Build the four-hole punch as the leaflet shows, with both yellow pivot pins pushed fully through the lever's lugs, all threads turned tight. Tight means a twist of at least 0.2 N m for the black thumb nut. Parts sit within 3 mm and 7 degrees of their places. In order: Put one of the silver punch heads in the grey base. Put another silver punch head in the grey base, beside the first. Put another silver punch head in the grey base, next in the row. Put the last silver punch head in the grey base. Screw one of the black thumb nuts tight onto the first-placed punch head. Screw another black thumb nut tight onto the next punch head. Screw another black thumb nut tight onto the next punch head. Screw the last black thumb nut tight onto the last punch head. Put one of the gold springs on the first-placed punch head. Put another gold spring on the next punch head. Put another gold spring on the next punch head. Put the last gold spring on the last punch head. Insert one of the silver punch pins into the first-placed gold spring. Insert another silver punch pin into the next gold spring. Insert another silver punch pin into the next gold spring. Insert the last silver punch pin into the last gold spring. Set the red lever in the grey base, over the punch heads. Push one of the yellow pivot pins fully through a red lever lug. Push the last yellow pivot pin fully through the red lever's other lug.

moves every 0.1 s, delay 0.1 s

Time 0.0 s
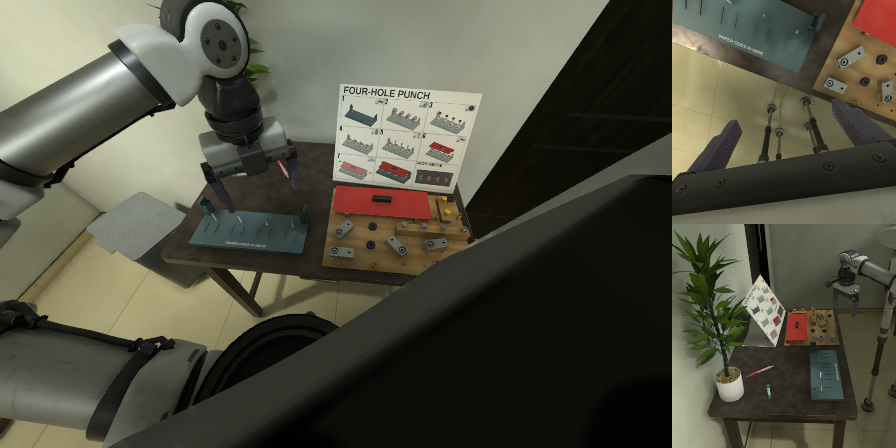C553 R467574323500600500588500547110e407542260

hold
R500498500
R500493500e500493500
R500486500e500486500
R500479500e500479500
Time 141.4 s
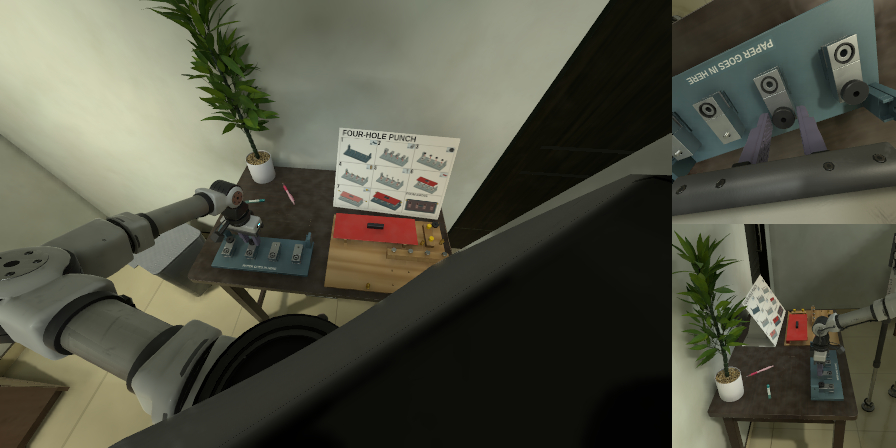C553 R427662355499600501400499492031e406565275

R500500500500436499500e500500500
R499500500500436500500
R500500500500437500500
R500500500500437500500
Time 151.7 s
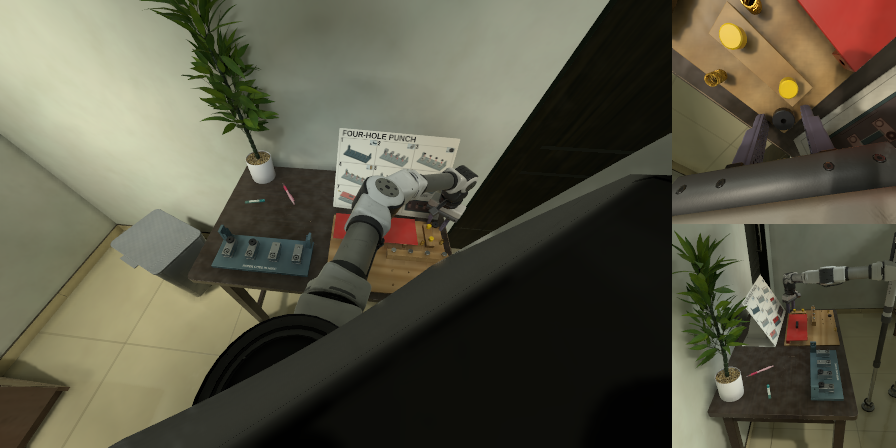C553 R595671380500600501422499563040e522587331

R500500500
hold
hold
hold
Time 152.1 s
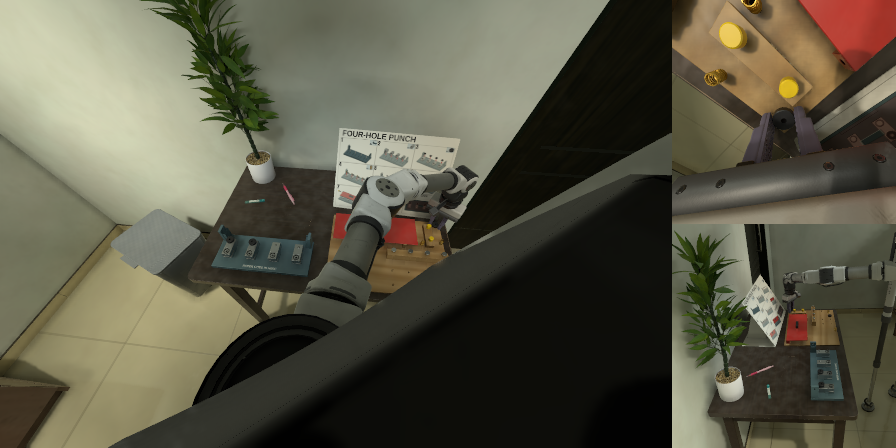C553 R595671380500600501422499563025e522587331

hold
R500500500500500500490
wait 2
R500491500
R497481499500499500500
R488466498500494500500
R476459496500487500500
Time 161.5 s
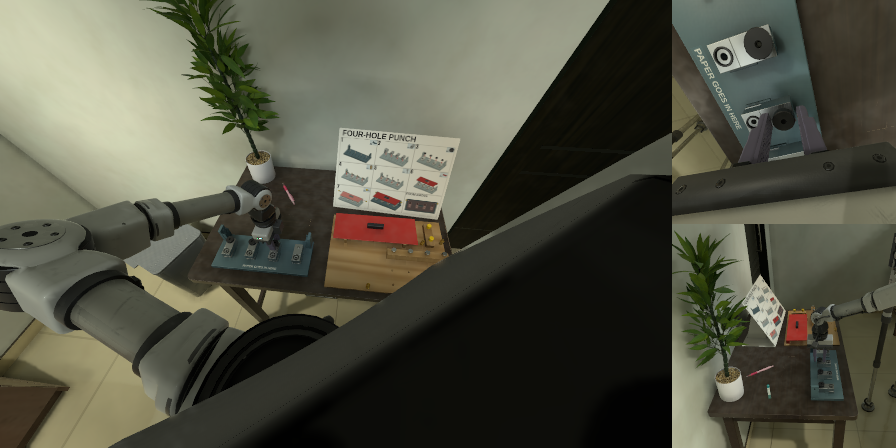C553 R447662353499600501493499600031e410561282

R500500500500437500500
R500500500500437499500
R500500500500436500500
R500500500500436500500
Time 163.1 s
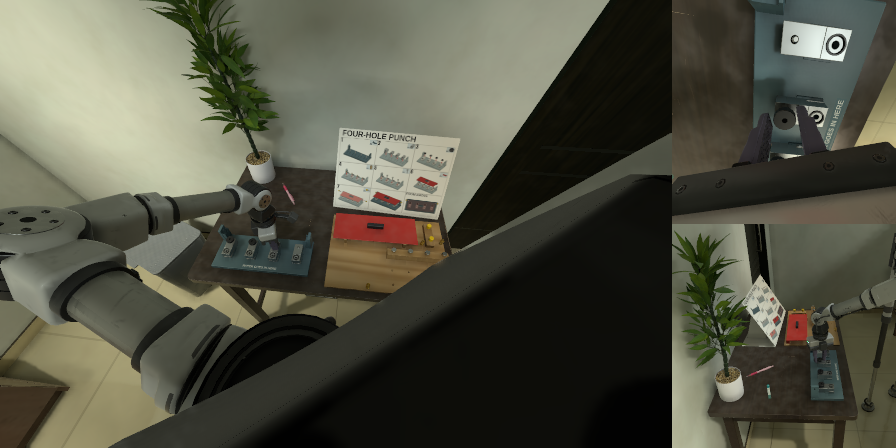C553 R447662353499600501541501409031e411556284

R500500500500482500500
hold
hold
R500500500
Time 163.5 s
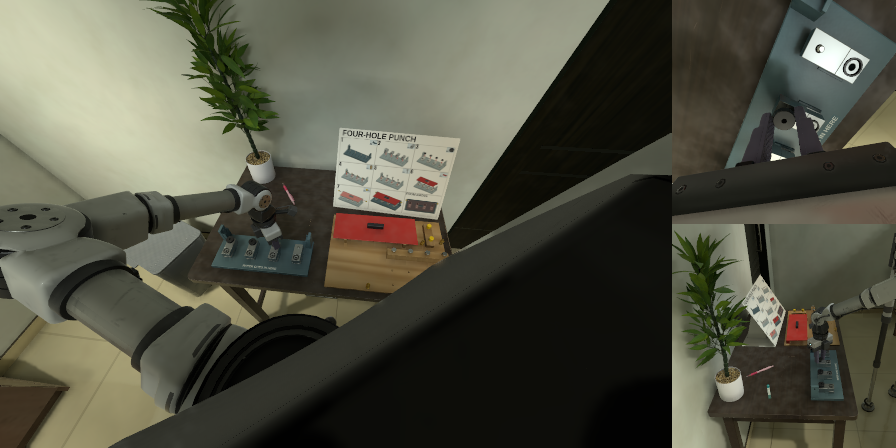C553 R447662353499600501555501417025e411556284

hold
R500500500500509500500
R500500500500524500500
R500500500500541500500
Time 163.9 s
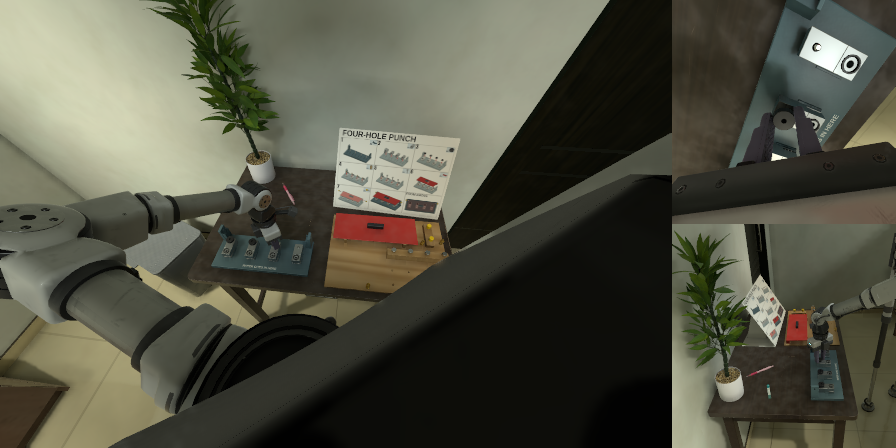C553 R447662353500600501543501410025e411556284

R500500500500554500500
R500500501500561500500
R500500501500563500500
R500500501500564500500
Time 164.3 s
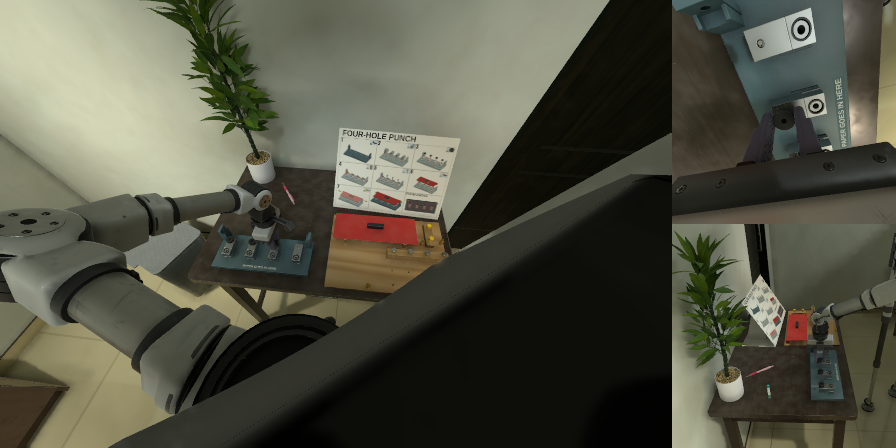C553 R447662353499600500464500407025e411558283

R500500501500564500500
R500500501501564500500
R500500501501564500500
R500500501500564500500
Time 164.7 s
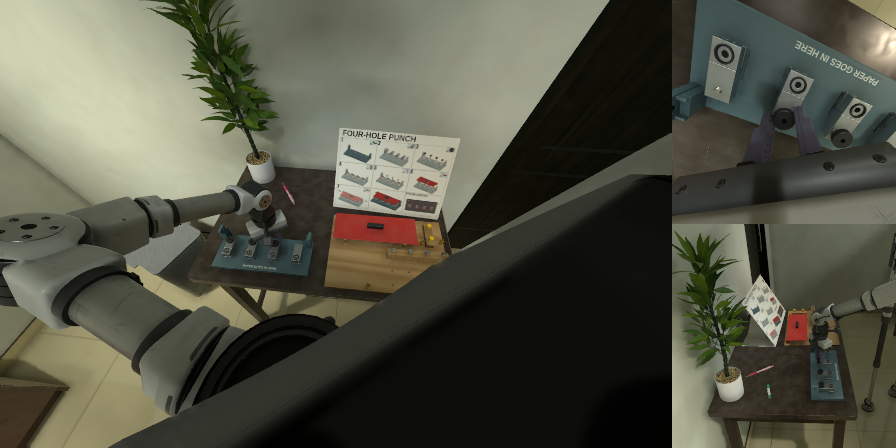C553 R447662353499600501402499481025e410559283

R500500501500563500500
R500500501500563500500
R500500501501564500500
R500500501501564500500
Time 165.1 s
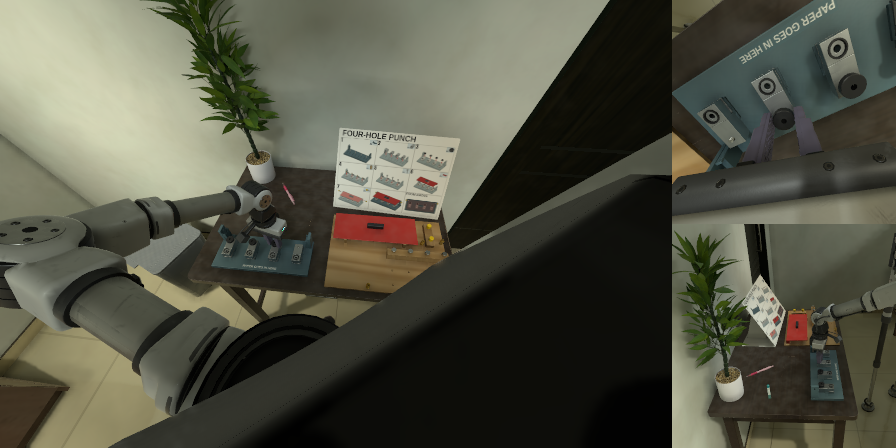C553 R447666352499600501417499555025e409564282

R500500501500564500500
R500500501500564500500
R500500501500564500500
R500500501500563500500
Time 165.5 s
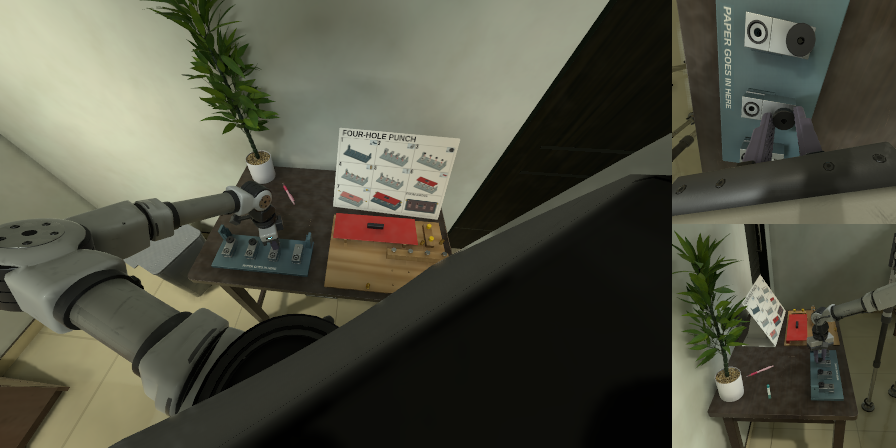C553 R447662353499600501491499600025e410561282

R500500501500563500500
R500500501500564500500
R500500501500564500500
R500500501500564500500
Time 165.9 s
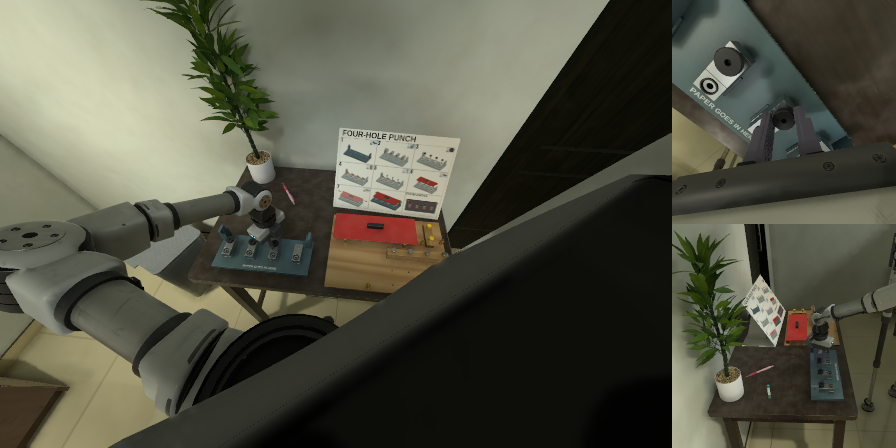C553 R447662353499600501572500570025e409562282

R500500501500564500500
R500500501500559500500
R500500501500551500500
R500500501500536500500
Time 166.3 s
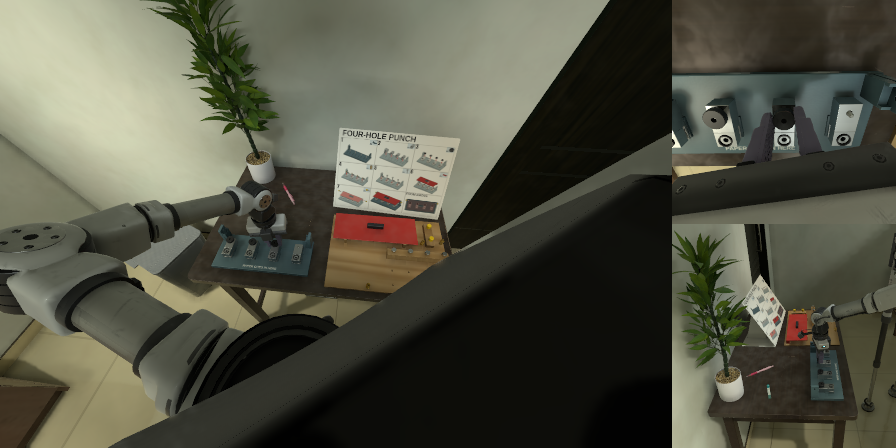C553 R447666352499600500599501488025e409566281

R500500501501518500500
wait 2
R500500501500499500510
R500500501500499500506
hold
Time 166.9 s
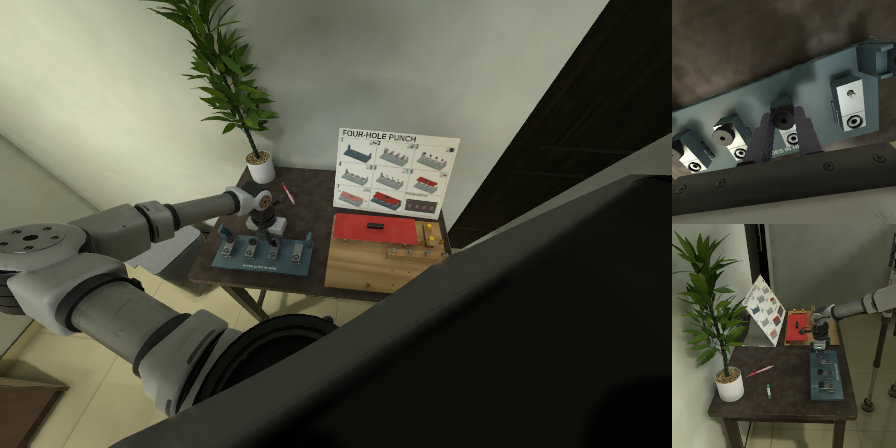C553 R447666352499600500598501479025e409567281

hold
hold
hold
R500500499500497500500
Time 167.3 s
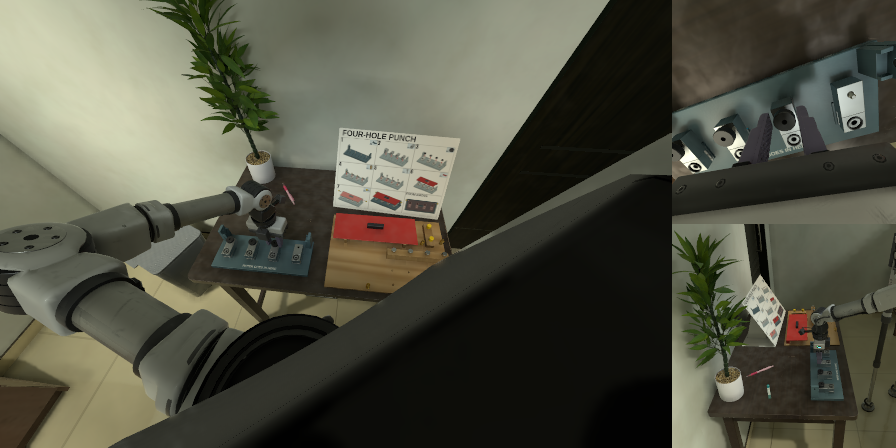C553 R447662353499600501598501480031e409562281

R500500499500484500500
R500500500500467500500
R500500500500452500500
R500500500500442500500
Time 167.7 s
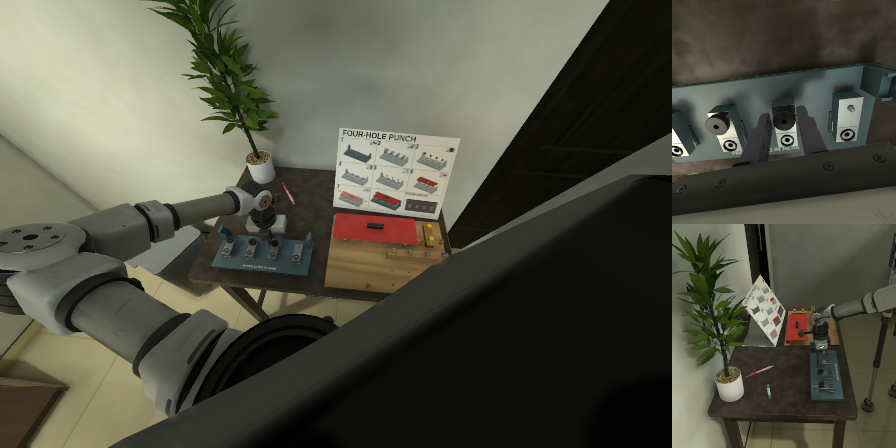C553 R447662353499600501595500530031e409562281

R500500500500437500500
R500500500500436500500
R500500500500437500500
R500500500500437500500
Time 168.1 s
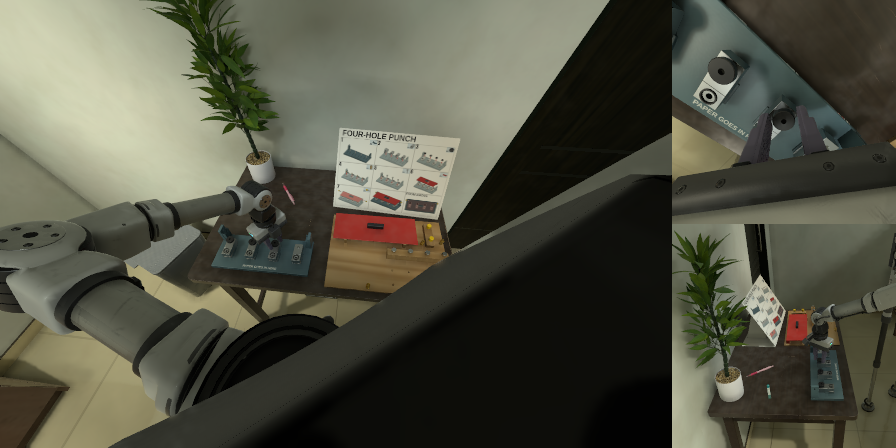C553 R447662353499600501537500593031e409561282

R500500500500436500500
R500500500500436500500
R500500500501437500500
R500500500501437500500
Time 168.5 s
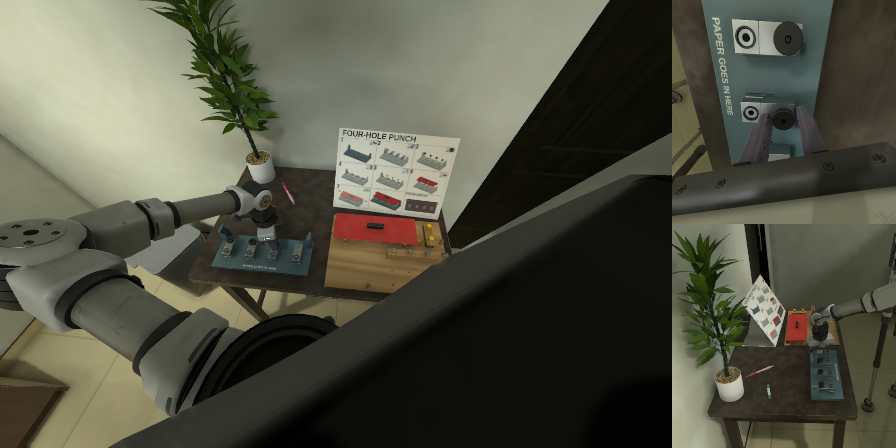C553 R447662353499600501451499587031e410561282

R500500500500436500500
R500500500500436500500
R500500500500436500500
R500500500500437500500
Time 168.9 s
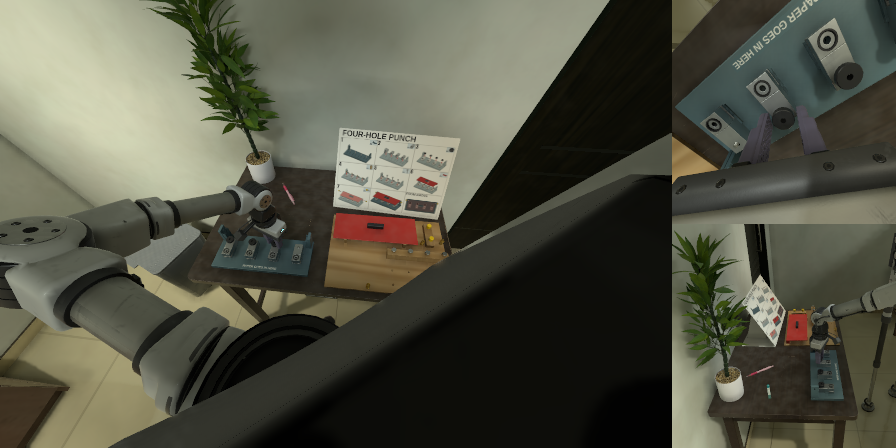C553 R447662353499600501401499516031e410560282

R500500500500437500500
R500500500500436500500
R500500499500436500500
R500500500501436500500
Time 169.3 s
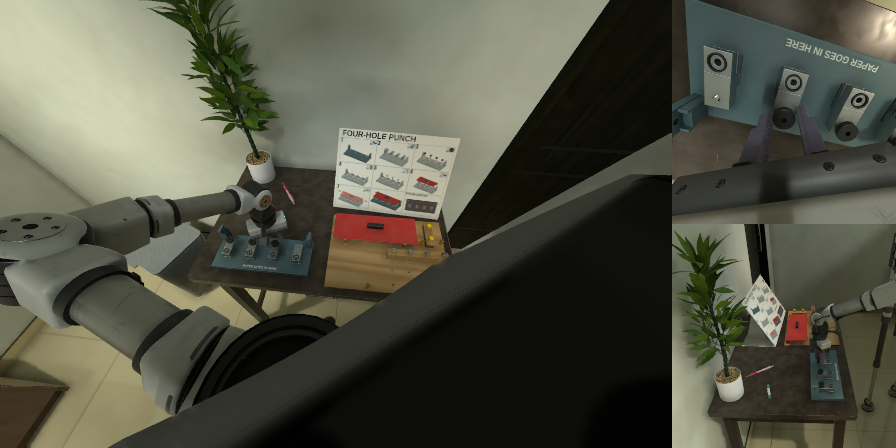C553 R447662353499600500426500433031e410559283

R500500500501437500500
R500500500500437500500
R500500500500436500500
R500500500500437500500
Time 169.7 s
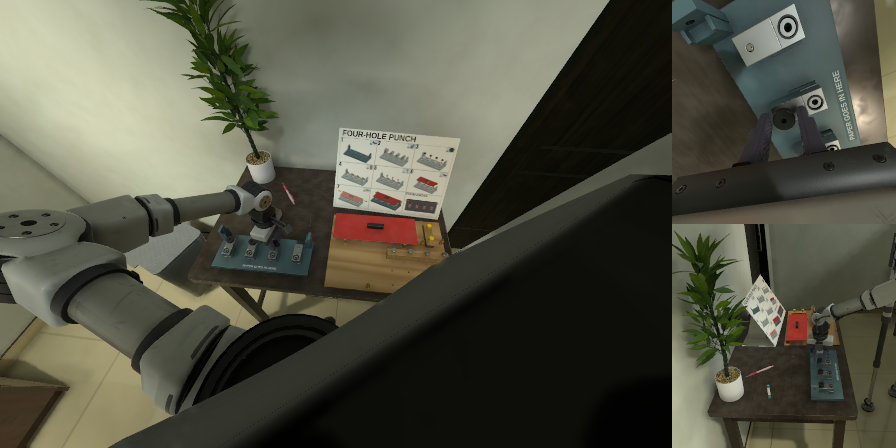C553 R447662353499600501505501400031e411557283

R500500500500445500500
R500500500500456500486
R500500500500474500500
R500500500500489500500
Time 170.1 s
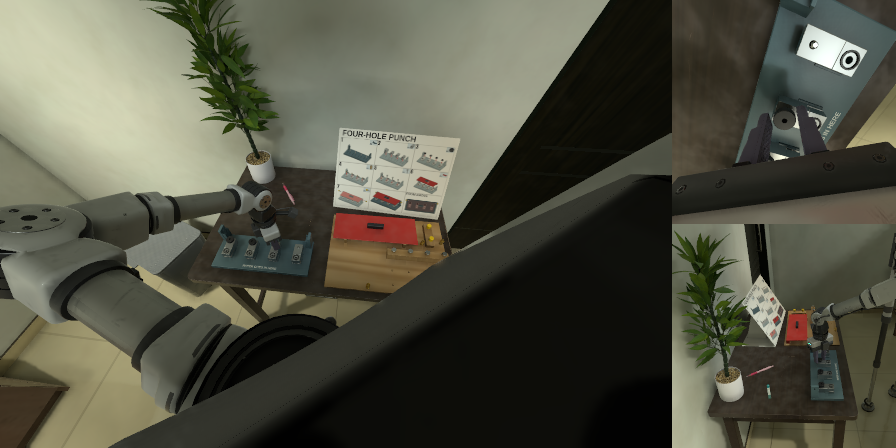C553 R447662353499600501555501416025e411556284

hold
R500500501500503500500
R500500501500517500500
R500500501500533500500
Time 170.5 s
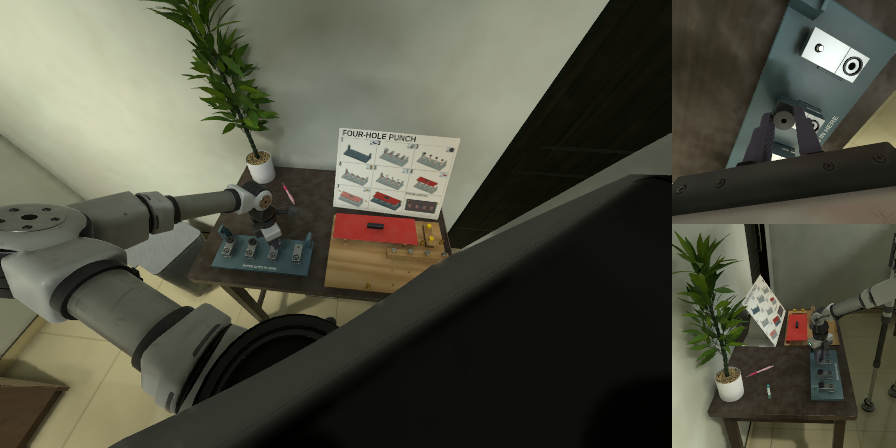C553 R447662353499600501543501410025e411556284

R500500501500549500500
R500500501500559500500
R500500500500563500500
R500500500500564500500
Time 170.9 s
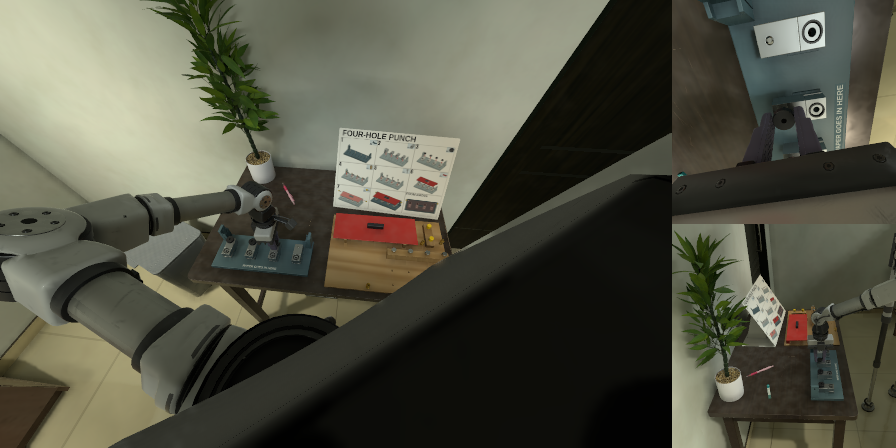C553 R447666352499600501464501407025e410562283

R500500500500564500500
R500500501500564500500
R500500501500564500500
R500500500500564500500
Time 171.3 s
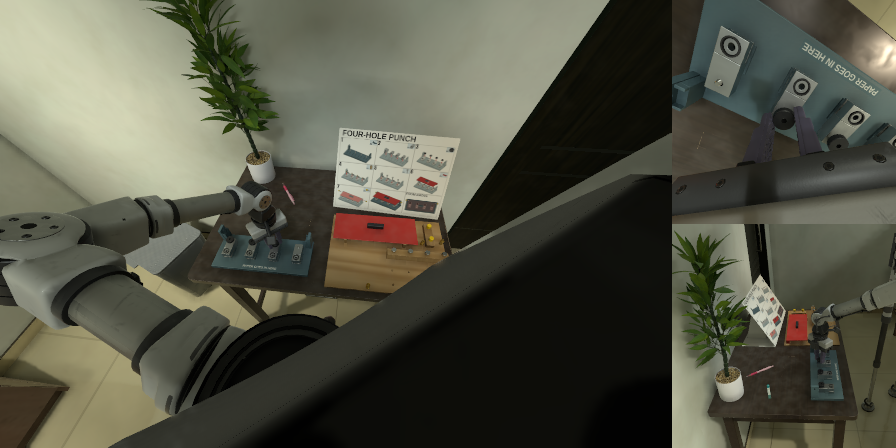C553 R447662353499600501405500470025e410559283

R500500500500564500500
R500500500500564500500
R500500500500563500500
R500500501500563501500
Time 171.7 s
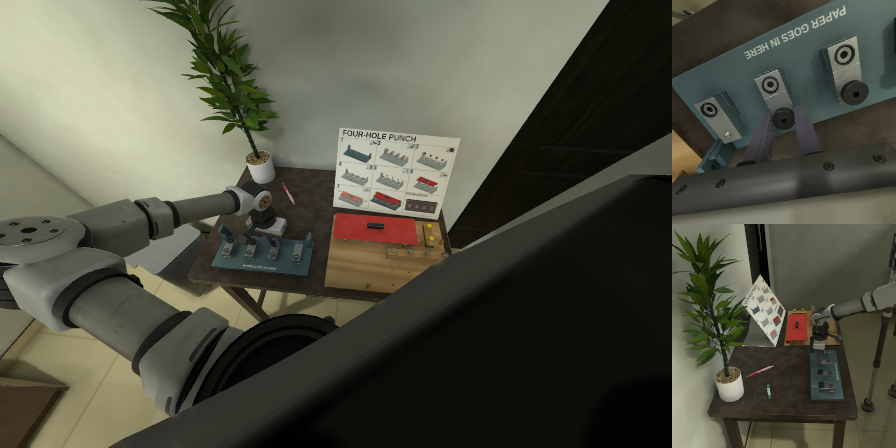C553 R447662353500600501416499555025e410560282

R500500501500564501500
R500500501500564500500
R500500501500564500500
R500500501500564500500
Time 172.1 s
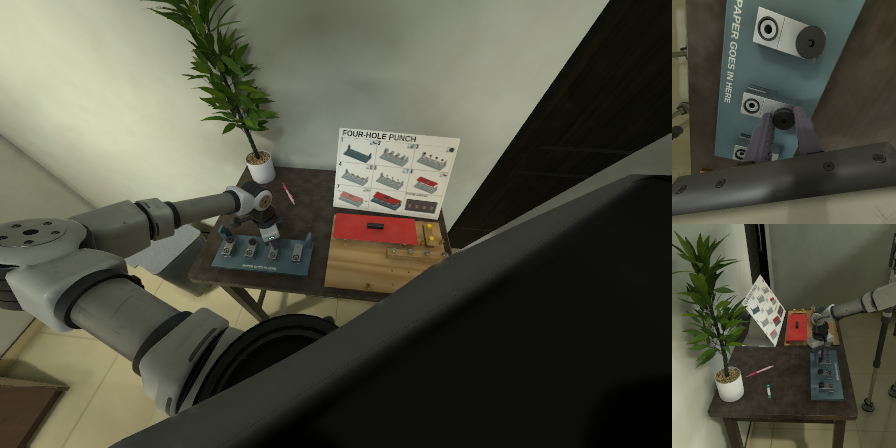C553 R447666352499600500491500600025e409565282

R500500501500564500500
R500500501500563500500
R500500501500563500500
R500500501500564500500
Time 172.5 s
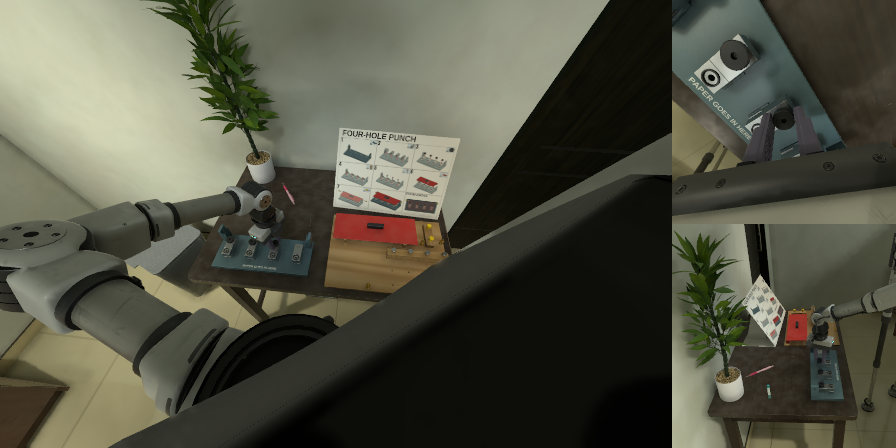C553 R447667352499600500571500570025e409566282

R500500501500564500500
R500500501500562500500
R500500501500555500500
R500500501500545500500
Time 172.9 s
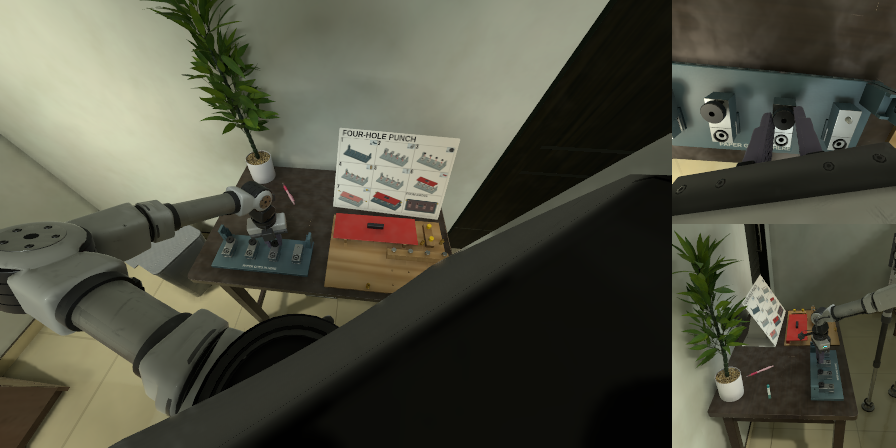C553 R447667352499600500600501504025e409566281

R500500501500527500500
R500500501501511500500
hold
hold
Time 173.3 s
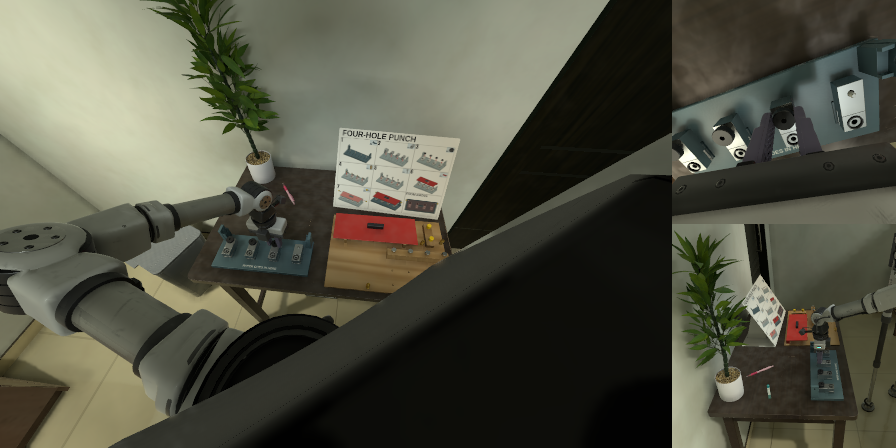C553 R447667352499600500598501479025e409566281

R500500501500500500510
R500500501500500500506
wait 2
R500500500500499500500
hold
R500500500500497500500
